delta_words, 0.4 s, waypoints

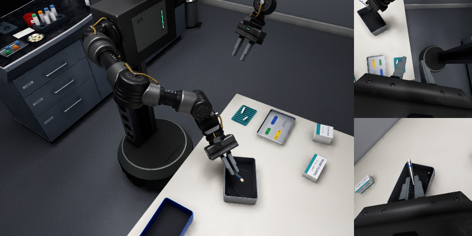R 155 862 543, 44 64 -63, -89 19 -42, 9. L 214 649 948, -43 85 -31, -59 0 81, 35. Camera 966, -4 73 69, 100 6 0

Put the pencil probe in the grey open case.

R right 25 down 35 away 29 tipaway 6 ccw 3 tipleft 9 close 9 L right 0
